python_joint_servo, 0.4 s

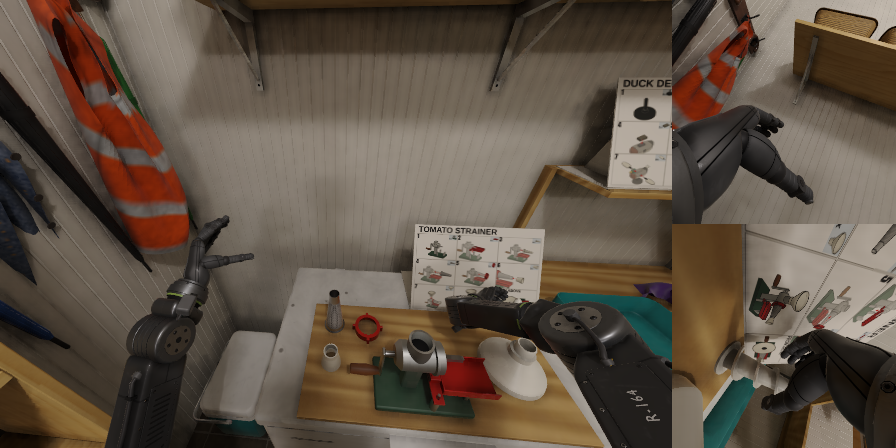R joints 77 30 -133 55 -152 72 -122, 610 -476 93, -16 -92 -34, 98 -18 1, 57, tips 12 5 105, 18 75 106, 3 74 105, -11 74 102, -23 75 91. L joints -1 14 13 133 34 -25 51, 508 242 401, 77 -64 0, -53 -64 -55, 81, tips 13 10 103, 18 -89 104, 3 -90 105, -11 -90 102, -24 -88 86. Torso joints 843. Base. Camera 143 6 684, 84 6 -55, 7 -100 0
right.servo_j([1.341, 0.521, -2.328, 0.958, -2.660, 1.264, -2.136])
right.gripper.move(0.057)
right.move_thumb(0.012, 0.005, 0.105)
right.move_index(0.018, 0.075, 0.106)
right.move_middle(0.003, 0.074, 0.105)
right.move_ring(-0.011, 0.074, 0.102)
right.move_little(-0.023, 0.075, 0.091)
left.servo_j([-0.018, 0.245, 0.223, 2.325, 0.597, -0.430, 0.887])
left.gripper.move(0.081)
left.move_thumb(0.013, 0.010, 0.103)
left.move_index(0.018, -0.089, 0.104)
left.move_middle(0.003, -0.090, 0.105)
left.move_ring(-0.011, -0.090, 0.102)
left.move_little(-0.024, -0.088, 0.086)
torso.move(0.843)
base.move(0.000, 0.000, 0.000)

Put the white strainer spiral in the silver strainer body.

right.servo_j([1.297, 0.520, -2.333, 0.883, -2.671, 1.202, -2.122])
right.gripper.move(0.046)
right.move_thumb(0.013, 0.010, 0.105)
right.move_index(0.018, 0.071, 0.105)
right.move_middle(0.003, 0.072, 0.105)
right.move_ring(-0.011, 0.073, 0.102)
